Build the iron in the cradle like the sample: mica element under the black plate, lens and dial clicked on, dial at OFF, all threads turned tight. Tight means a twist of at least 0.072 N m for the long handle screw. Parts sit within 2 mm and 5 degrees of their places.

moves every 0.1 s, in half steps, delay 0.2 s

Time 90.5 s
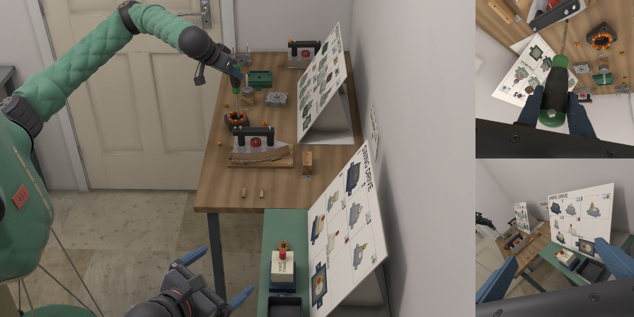C537 R487710440559522578573527437110e371789382 L492712638550574545433501574033e399694719

L498508500
L498508501
L497506503
hold
L498500501
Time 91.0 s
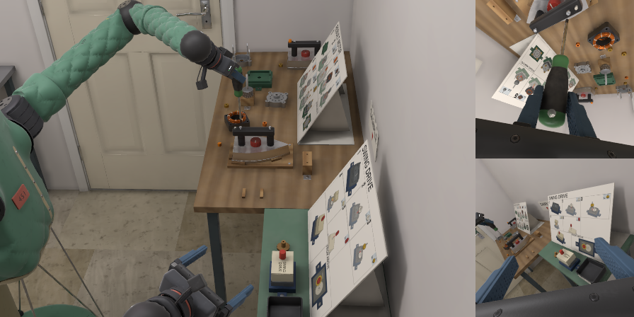C537 R487710440559522578573527437110e371789382 L493714637551573546433500574033e400694719

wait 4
L497496503
hold
L495496503
hold
hold
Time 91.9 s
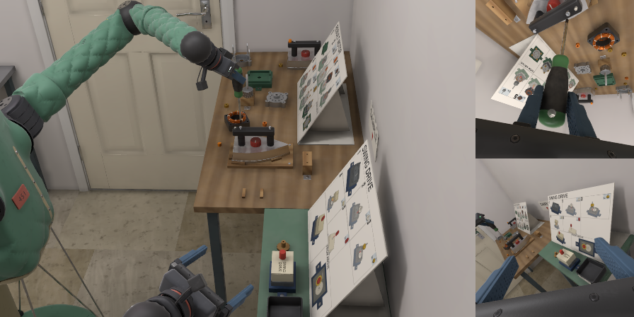C537 R487710440559522578573527437110e371789382 L493715638551573546433500574033e400695719

hold
L498500501
L499504498
L497506495
L497506497
L496506501
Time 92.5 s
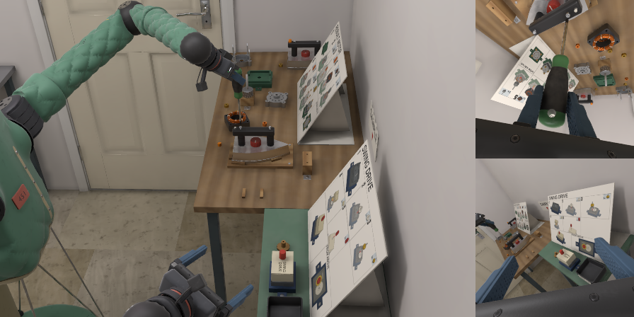C537 R487709440559522578573527437110e371789382 L493716637551573546433500574033e400695719

L498508501
L498508501
L498508501
L498498501
hold
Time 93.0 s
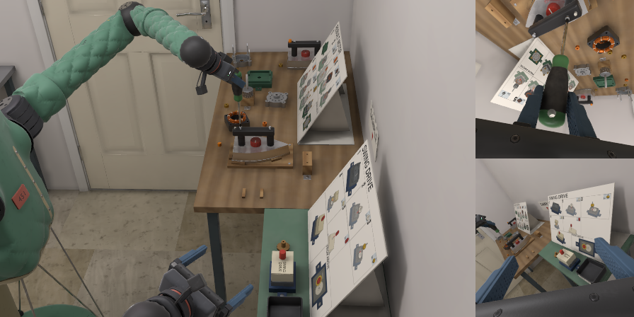C537 R487709440559522578573527437110e371789382 L493718637551573546433500574033e401696719

hold
hold
L498498501
hold
L498498501498500500507
L498502501
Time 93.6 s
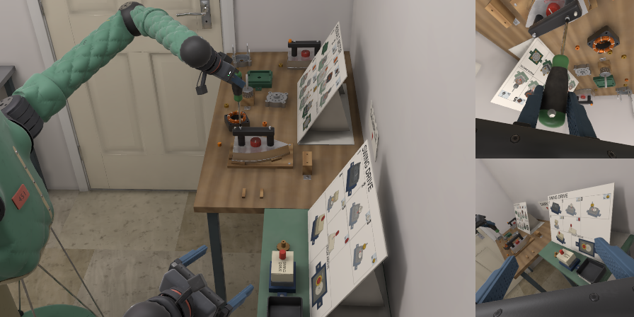C537 R487710440559522578573527437110e371789382 L493718637551573546433500574033e401696719

L498502501498502501500
L498504501494502507500
L498504501489500512500
L498504501483500518507
L496504501478500523500
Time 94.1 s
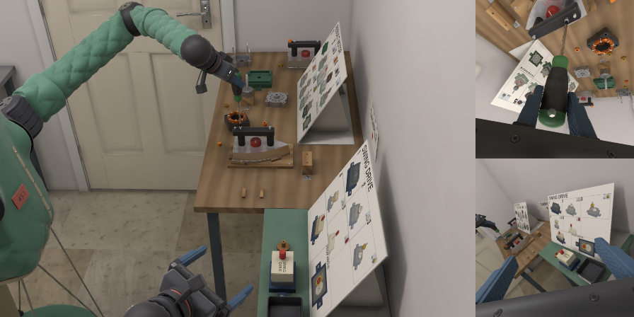C537 R487709440559522578573527437110e371789382 L493718636549575544434500575033e401696719

L496504501477500525500
L496504499478500523500
L496504499477500525500
L494504499477500525500
L494504499475500525500
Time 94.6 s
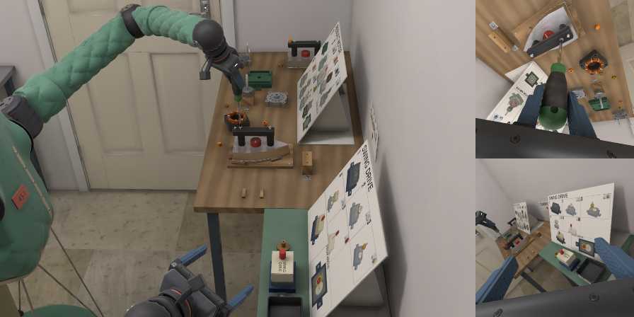C537 R487710440559522578573527437110e371789382 L492719636531591528433500575033e401698719

L494502501477500525507
L496500501478500523500
L496502499478500523500
L496502499481500520500
L496502499486500515500
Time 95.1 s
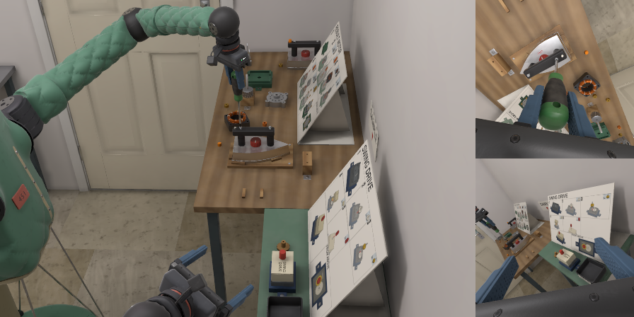C537 R487710440559522578573527437110e371789382 L492719636510599509433500575032e403701719

L496502499492500508500
hold
hold
L498500501498500500490
L497498503
L498490501e506492493
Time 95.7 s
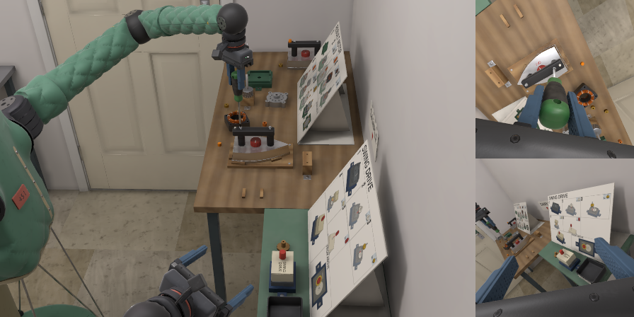C537 R487710440559522578573527437110e371789382 L491720635500600501433500575032e404703718

L498484501500494500500e502476492
L500484500500464500500e500466490
L500490500498430500500e502476490
L502496500498412500500e507484489
L505498503500402500500
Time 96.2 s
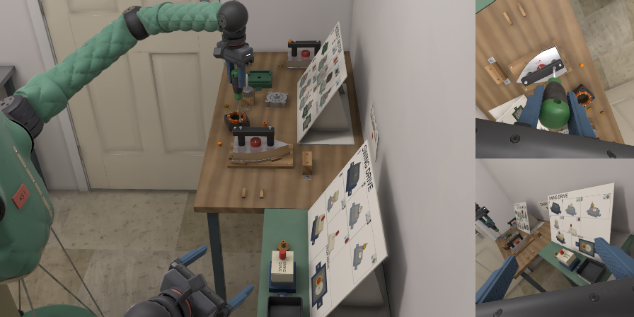C537 R487709440559522578573527437110e371789382 L491718635500600500425500566031e403698718

L505496503500396500500
L503498505500396498500
L502498507499396498500e501486494
L501496506499394498500
L500494508498396500500
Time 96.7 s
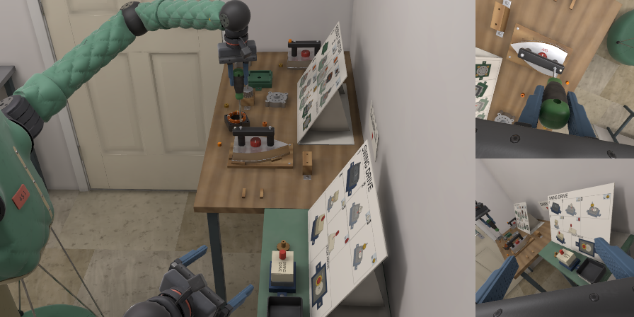C537 R487710440559522578573527437110e371789382 L493718635500600500402500481031e402695718

L500498508498396500500e501488494
L498498508500394498500e499484494
L497496505500398498500e502486492
L497496505500398498500
L494496507500396500500
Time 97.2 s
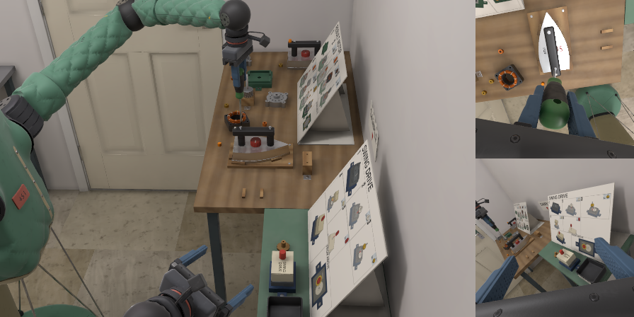C537 R487710440559522578573527437110e371789382 L494718636502600500464501407031e399690718

L494498507500394500500e502484492
L495498505500394498500e502480490
L493496502500396498500
L493498502500394500500
L495498503500396500500e505482489
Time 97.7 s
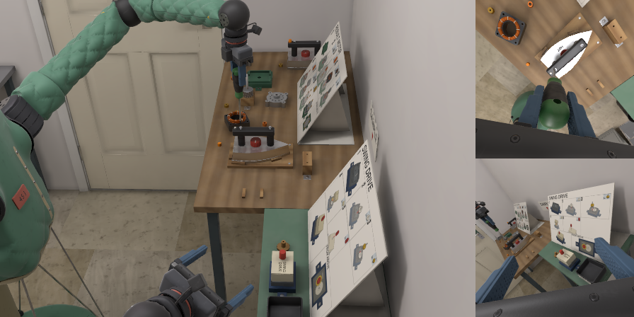C537 R487709440559522578573527437110e371789382 L493718637502600502558501418031e397686718

L495502503500396500500
L495500503500424500500
L496500501500464500500
L498498501
hold
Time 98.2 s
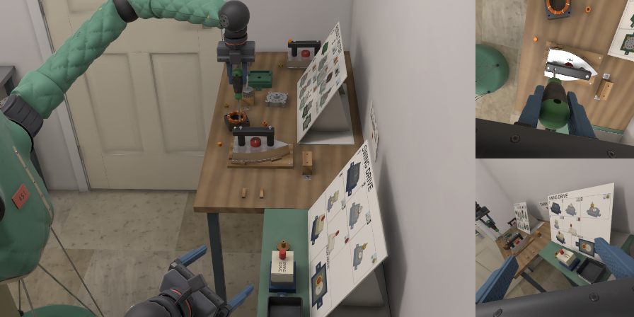C537 R487710440559522578573527437110e371789382 L492718638499600503600501496031e396682717

hold
L498498500
L501500496
L501504496
L498508500
L498508501498528500500e509508496
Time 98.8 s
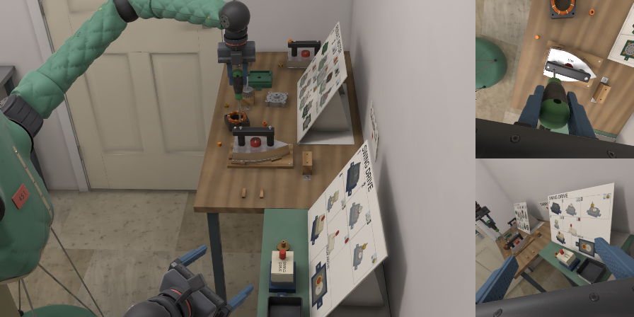C537 R487709440559522578573527437110e371789382 L492719637499600503600501499031e397682716

L500506502498572500500e511514497
L501506502500598500500
L502506500500606500500
L502506500498610500500e515524499
L501506502498608500500
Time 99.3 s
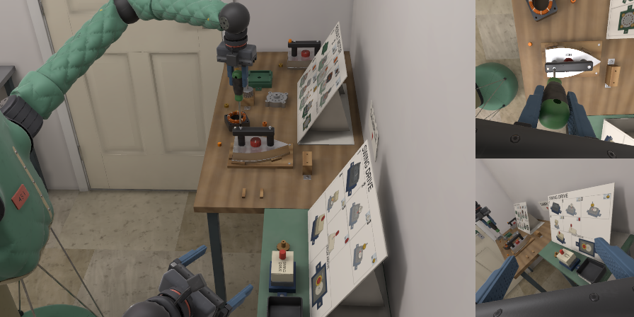C537 R487709440559522578573527437110e371789382 L493719636500600503590501457031e397684717

L500506500499610498500
L500504500499608498500e510520500
L500506500499606498500
L498506500499606498500
L498506500499608498500e513522499
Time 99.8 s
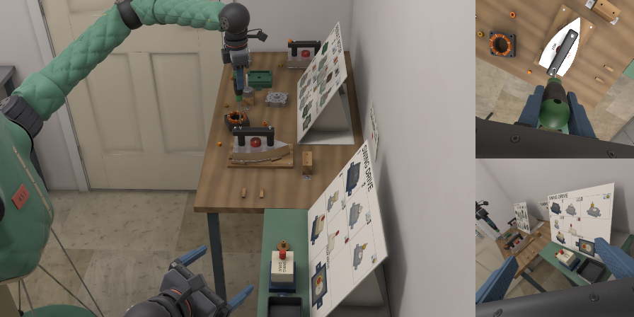C537 R487709440559522578573527437110e371789382 L493720636501600501509501400031e399689718

L498506500499608498500
L498506500499602498500
L498506501499578498500
L500506502497550497500e507510498
L500506502497540497500
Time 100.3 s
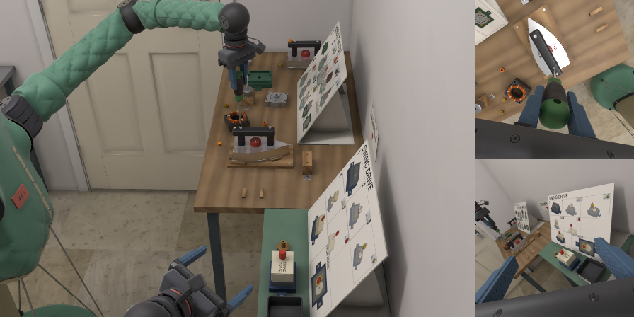C537 R487710440559522578573527437110e371789382 L493720635501600500421500439031e401694718

L498506500499538498500
L498506500499538498500
L498506500499538498500
L500506502499536498500
L500506502499536498500
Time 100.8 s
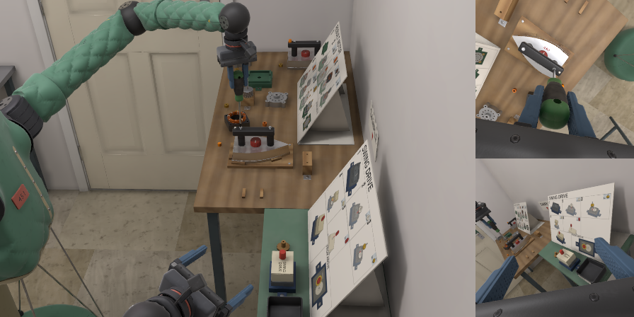C537 R487710440559522578573527437110e371789382 L493720635500600499403500475031e401695718

L498506501497536497500
L498506501499536498500e504508499
L498506501499536498500
L500506502499536498500
L500506502499556498500
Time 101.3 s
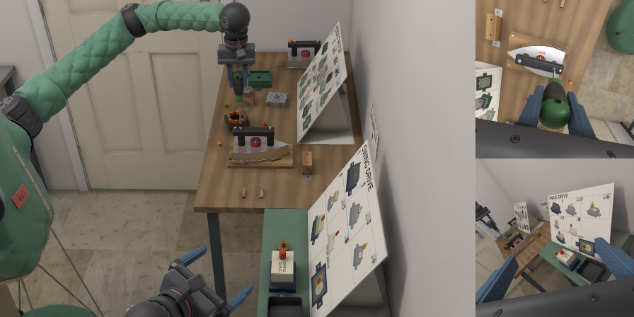C537 R487709440559522578573527437110e371789382 L492720635499600498400500509031e402697718

L498506501499586498500e512512495
L497506503499604498500
L497506503497606497500
L497506503497596497500
L500506502499568498500e509512496
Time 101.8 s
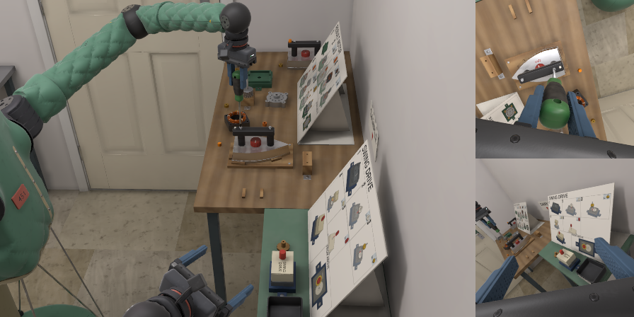C537 R487709440559522578573527437110e371789382 L492720635498600499426499567031e403699718

L500506502499544498500
L500506502499536498500
L500506502496536499500
L500506502496538499500
L498502501497532497500e505504497
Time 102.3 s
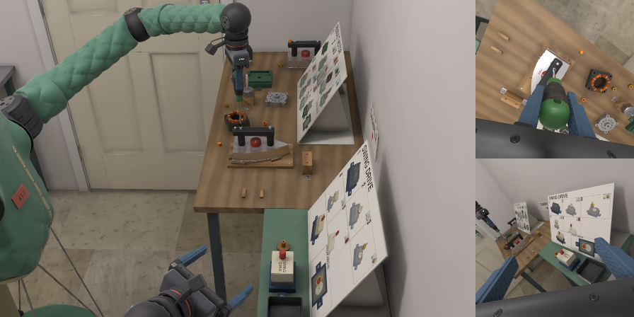C537 R487710440559522578573527437110e371789382 L492720636497600500477499597031e404701718

L498496501497518497500e501492496
L498488501497496497500e497476495
L498488500499460498500e495474497
L499490498499430498500e499482496
L498496500498414500500e501486494
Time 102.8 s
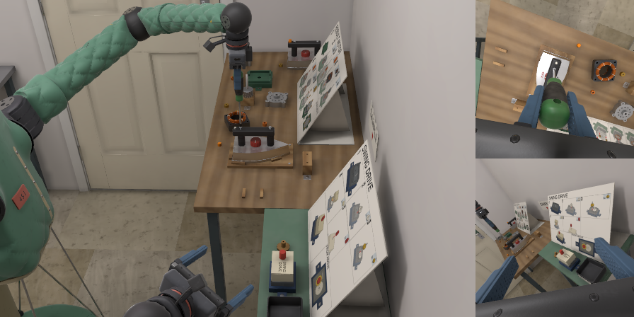C537 R487710440559522578573527437110e371789382 L492719636497600500496500600031e403699718

L500496502500402500500
L500498502500396500500
L500498500500392500500e501488494
L500498500500392500500
L500496500500392500500
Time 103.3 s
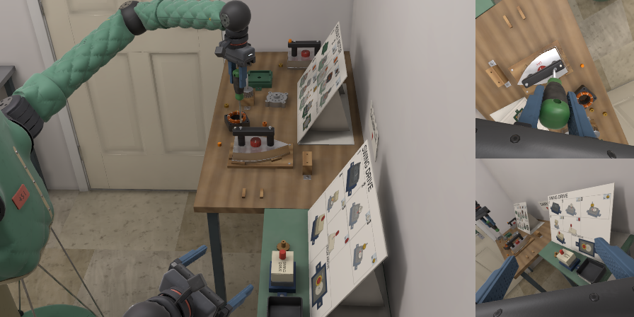C537 R487709440559522578573527437110e371789382 L492719635499600498424500565031e401694718

L500496502500400498500e501486494
L499496504500428498500
L499498504500454500500
L500498502500462500500
L500498502500464500500
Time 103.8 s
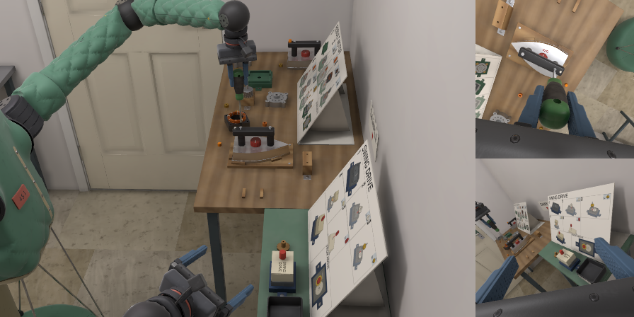C537 R487709440559522578573527437110e371789382 L493718635501600498402501480031e399690718

L498498501500466500500e506492491
L497496503500460500500
L499496504500434500500
L501498504500408500500e504484491
L499498506500396500500
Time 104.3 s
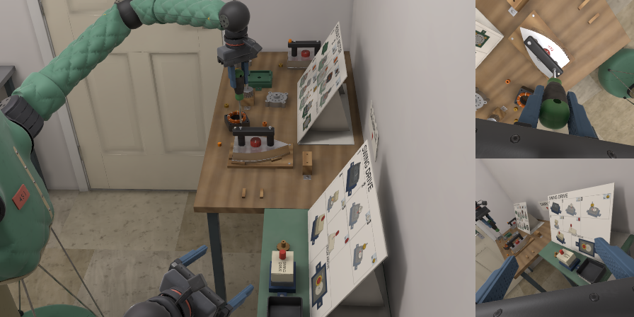C537 R487710440559522578573527437110e371789382 L493719635501600498416500446031e398688718

L497496505500392498500
L497498505500394498500e502484490
L497496505500394500500
L497496505500392500500e505480487
L497496505500392500500
